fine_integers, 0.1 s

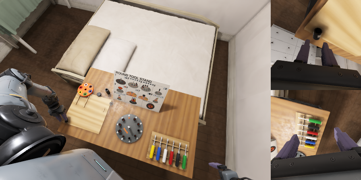R 300 -400 318, 0 0 -100, -71 -71 0, 94. L -52 561 68, -37 -41 -84, 74 -67 0, 33. Base. Camera 204 34 1013, 29 22 -93, 61 -79 0
29965,-39971,31826,-28993,12033,-3,9400,-5223,56089,6815,25627,11435,-7668,3331,0,0,0

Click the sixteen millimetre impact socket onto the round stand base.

29970,-39983,31835,-28993,12034,-4,9400,-5269,55987,6265,25648,11413,-7656,3331,-1,-4,0
